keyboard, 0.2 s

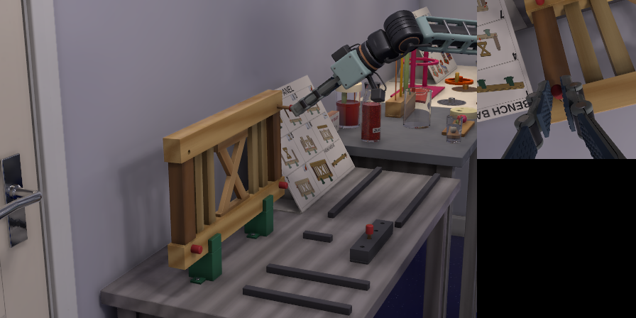R 136 377 1731, -71 62 34, -43 0 -90, 14. Base. Camera 1419, 0 28 96, 100 2 0

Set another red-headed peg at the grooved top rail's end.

> a9 r1 w4 x14
